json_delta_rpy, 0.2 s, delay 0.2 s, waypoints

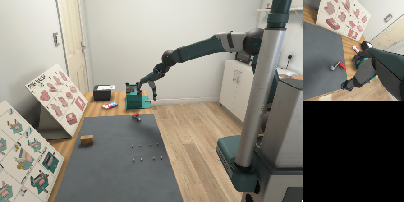R 338 524 144, -3 1 -100, 53 85 -1, 77, tips 15 0 124, 23 90 125, 6 94 125. Base. Camera -622 523 527, 92 -2 -39, -2 -100 1

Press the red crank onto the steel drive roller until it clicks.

{"arm": {"position": {"x": 21.7, "y": 51.5, "z": -58.2}, "rotation": {"roll": 1.6, "pitch": 1.5, "yaw": -2.3}, "grip": 0.43, "thumb": {"thumb_x": -0.1, "thumb_y": 19.5, "thumb_z": 0.0}, "index": {"index_x": 0.0, "index_y": -15.6, "index_z": 0.1}, "middle": {"middle_x": 0.0, "middle_y": -19.7, "middle_z": 0.1}}, "base": {"forward": -0.3, "left": 0.0, "turn_left": 0.0}}
